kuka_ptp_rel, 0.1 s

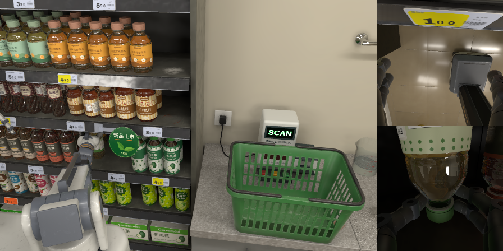R joints -24 67 87 -158 -31 70, 714 76 173, 97 22 10, -23 97 0, 34, tips 0 -25 145, 12 27 147, -12 25 147. L joints 27 105 137 0 -105 63, 532 415 239, 0 0 -100, 0 -100 0, 126, tips 0 75 145, 12 -74 147, -12 -74 147. Torso joints 715. Camera -427 -553 915, 85 13 -52, 15 -99 -1

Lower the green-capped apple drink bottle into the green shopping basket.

R: PTP_REL {A1 -0.04, A2 0.06, A3 -0.9, A4 0.11, A5 0.04, A6 -0.11}
R: GRIP(16.9)
R: SET_thumb({thumb_x 0.0, thumb_y 4.0, thumb_z -0.9})
R: SET_index({index_x 0.0, index_y -3.2, index_z -0.5})
R: SET_middle({middle_x 0.0, middle_y -3.5, middle_z -0.3})
